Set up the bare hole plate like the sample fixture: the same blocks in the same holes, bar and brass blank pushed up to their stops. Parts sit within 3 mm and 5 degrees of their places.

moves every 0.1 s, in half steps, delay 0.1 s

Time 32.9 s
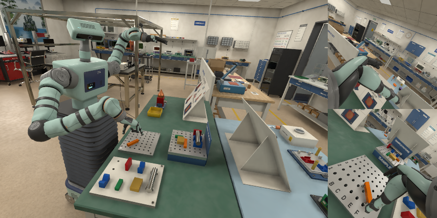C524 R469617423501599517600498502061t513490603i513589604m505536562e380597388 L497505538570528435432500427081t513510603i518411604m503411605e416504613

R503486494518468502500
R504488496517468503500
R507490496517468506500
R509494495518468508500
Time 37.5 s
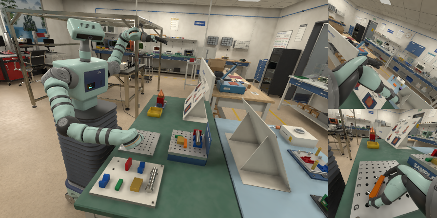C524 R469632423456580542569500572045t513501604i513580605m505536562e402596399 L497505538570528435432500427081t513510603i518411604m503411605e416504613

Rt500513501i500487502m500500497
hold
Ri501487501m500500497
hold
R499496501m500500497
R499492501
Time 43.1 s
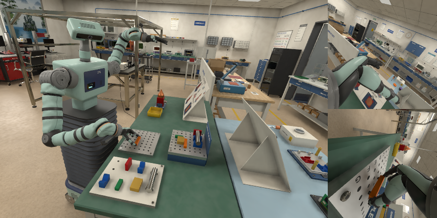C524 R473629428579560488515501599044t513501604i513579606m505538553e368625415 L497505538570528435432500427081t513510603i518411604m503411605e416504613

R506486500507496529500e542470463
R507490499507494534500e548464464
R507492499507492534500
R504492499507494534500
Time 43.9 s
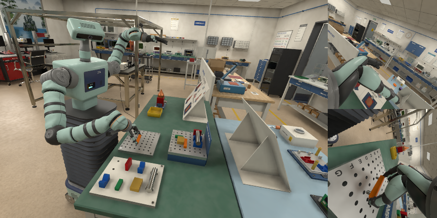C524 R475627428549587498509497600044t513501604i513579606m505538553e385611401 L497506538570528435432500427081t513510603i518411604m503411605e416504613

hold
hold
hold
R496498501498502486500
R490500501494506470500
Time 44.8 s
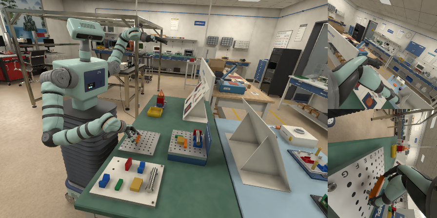C524 R473627428568573493512498599044t513501604i513579606m505538553e375619407 L497505538570528435432500427081t513510603i518411604m503411605e416504613

R496500501495504480500
hold
R497498500
hold
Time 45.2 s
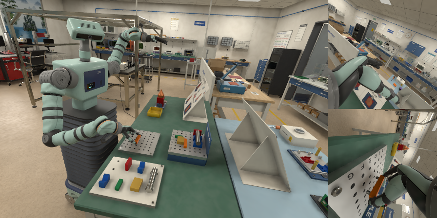C524 R473627428579560488515500599044t513501604i513579606m505538553e369625414 L497505538570528435432500427081t513510603i518411604m503411605e416504613

hold
R499498501
hold
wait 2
R497500500
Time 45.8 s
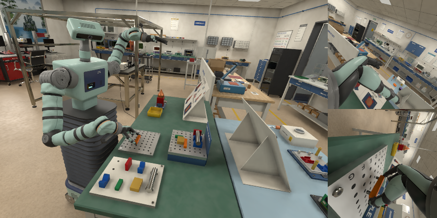C524 R473628428579561488515500599044t513501604i513579606m505538553e369625414 L497505538570528435432500427081t513510603i518411604m503411605e416504613

R497502500
R499504501
R499508501
R499508501
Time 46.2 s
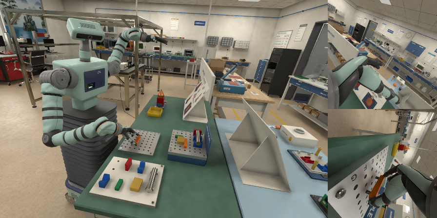C524 R473629428579561488515500599044t513501604i513579606m505538553e369625414 L497505538570528435432500427081t513510603i518411604m503411605e416504613

R497508500
R497508500
R499506501
R499502501
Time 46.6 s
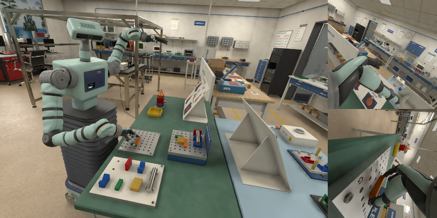C524 R473632428579561488515500599044t513501604i513579606m505538553e368626415 L497505538570528435432500427081t513510603i518411604m503411605e416504613

R497500500499502499500
hold
R499498499500500500500
hold
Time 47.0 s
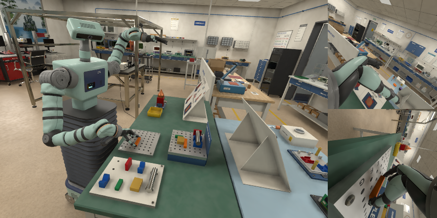C524 R473632428579560487516500599044t512501604i512579605m505538553e368626416 L497505538570528435432500427081t513510603i518411604m503411605e416504613

hold
R499480501
R499464501501500501500
R500472500502498511500
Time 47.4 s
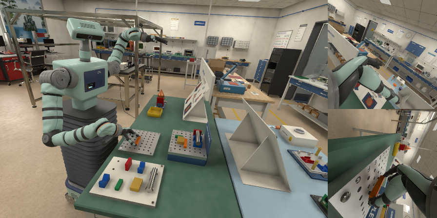C524 R473630428579560487516500599044t513501604i513579606m505538553e368626415 L497506538570528435432500427081t513510603i518411604m503411605e416504613

R503486500503498521500e531478471
R503492500505498526500e536474472
R503492500505496526500e535470470
R503492500505496526500e536468472
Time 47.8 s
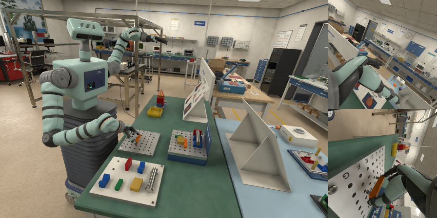C524 R473627428568572491514500599044t513501604i513579606m505538553e374621409 L497505538570528435432500427081t513510603i518411604m503411605e416504613

R501494499505498526500
R500496500502498517500
hold
R499496499500500500500
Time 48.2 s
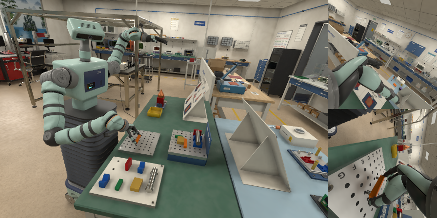C524 R474627428557582494512499599044t513501604i513579606m505538553e380615404 L497505538570528435432500427081t513510603i518411604m503411605e416504613

hold
R499498501
hold
hold
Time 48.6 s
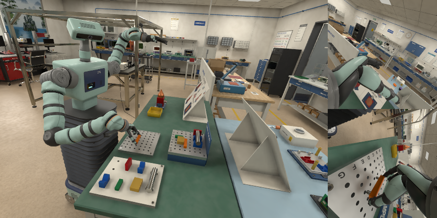C524 R474627427557582494513499599044t513501604i513579606m505538553e380615404 L497505538570528435432500427081t513510603i518411604m503411605e416504613

hold
R496496501498502489500
R493498501497502476500
R493500501497502473500
R493500501497502473500
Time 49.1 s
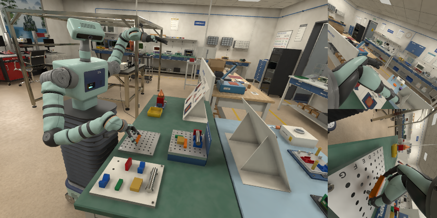C524 R473627428564577492513499599044t513501604i513579606m505538553e377618406 L497506538570528435432500427081t513510603i518411604m503411605e416504613

R493500501495502472500
R494500500495502474500
R496500501496502484500
hold
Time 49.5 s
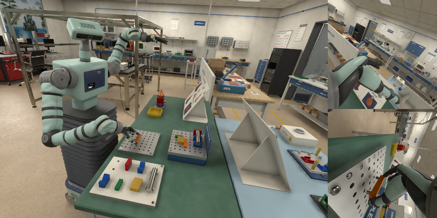C524 R473627427578562489514499599044t513501604i513579606m505538553e370624412 L497505538570528435432500427081t513510603i518411604m503411605e416504613

R497498500
Rt501513501i500489501
hold
hold
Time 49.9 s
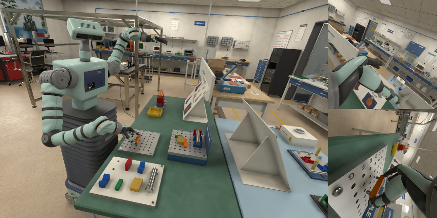C524 R473628428579560488515500599044t513501605i513579606m505538553e369625414 L497505538570528435432500427081t513510603i518411604m503411605e416504613

hold
hold
R500500500
R500502500
R499504501499500499500
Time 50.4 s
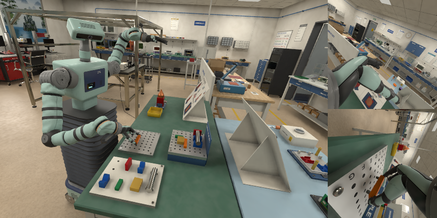C524 R473628427579560488515500599044t514502605i513579606m505538553e369625414 L497505538570528435432500427081t513510603i518411604m503411605e416504613

R497506503e498508513
R499508501
R497508500
R497510500
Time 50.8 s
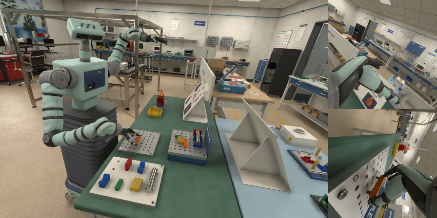C524 R473630428579559488515500599044t513502605i512579605m505538553e369626415 L497505538570528435432500427081t513510603i518411604m503411605e416504613

R500508500
R499504501
hold
hold
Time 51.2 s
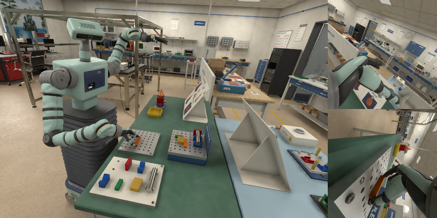C524 R473632428579560488515501599044t513502605i513579606m505538553e368626416 L497505538570528435432500427081t513510603i518411604m503411605e416504613

hold
R500480500
R500464500501500501500
R500470500502500511500
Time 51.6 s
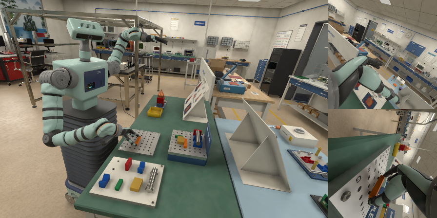C524 R473629428579560488515500599044t514502605i513579606m505538553e369626415 L497505538570528435432500427081t513510603i518411604m503411605e416504613

R501486501505498523500
R503492500506496527500t499512500i500488501
R504492499505496528500e539470469
R504492499505498528500e541468473
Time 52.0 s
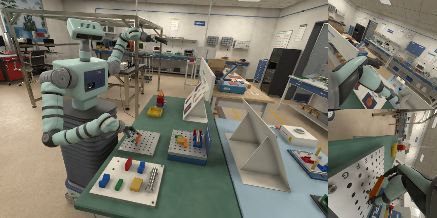C524 R473627428568573491513499599044t513502605i512579605m505538553e374620408 L497505538570528435432500427081t513510603i518411604m503411605e416504613

R503494500503498527500e536468474
R500496500502498517500
hold
hold
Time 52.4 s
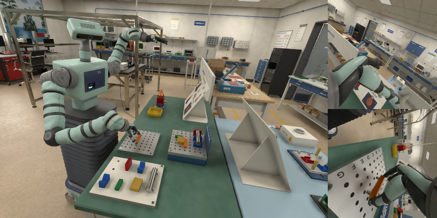C524 R474627427556583494512499599044t513502605i512579605m505538553e381614403 L497506538570528435432500427081t513510603i518411604m503411605e416504613

hold
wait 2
R496500501498502489500
R493500501497502476500
R492500500495502472500
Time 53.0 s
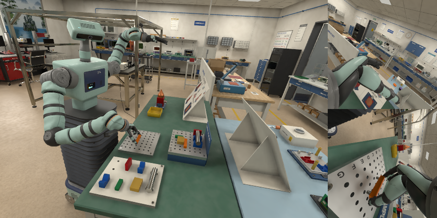C524 R474627427559581493513499599044t513502605i512579605m505538553e380616404 L497506538570528435432500427081t513510603i518411604m503411605e416504613

R492500500495504472500
R493500501494504473500
R493500501494502476500
R496500501496502484500
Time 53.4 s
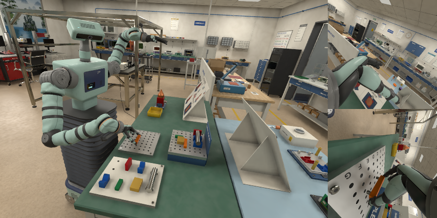C524 R473627427574566489515500599044t513502605i512579605m505538553e372622410 L497505538570528435432500427081t513510603i518411604m503411605e416504613

hold
hold
R497498500
hold
hold
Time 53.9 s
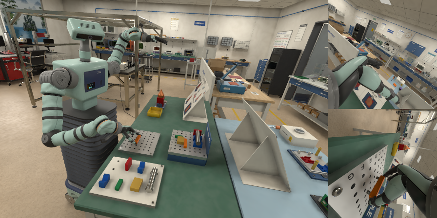C524 R473628427578561487516501599044t513502605i512579605m505538553e369625413 L497505538570528435432500427081t513510603i518411604m503411605e416504613

R499498501
R499502501
R499504501e501506513
R499506501e499508514
R499508501e497504508
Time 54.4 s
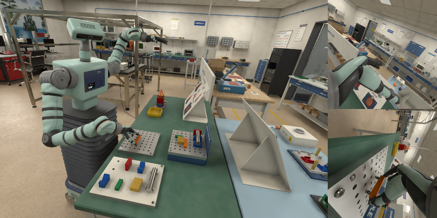C524 R473629428578561487516501599044t513502605i512579605m505538553e369625414 L497505538570528435432500427081t513510603i518411604m503411605e416504613

R497508500e496504504
R497506500e496504504
R499506499499500499500e497504506
R499506499e498502504
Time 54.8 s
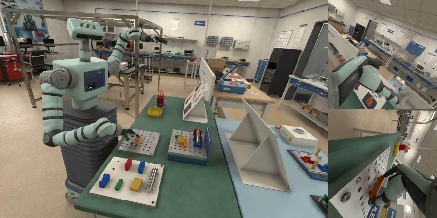C524 R473631428578561487516501599044t513502605i512579605m505538553e369626416 L497506538570528435432500427081t513510603i518411604m503411605e416504613

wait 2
R499498501
hold
Rt500509500i501491501
R499498501501500501500t500503500i500497500
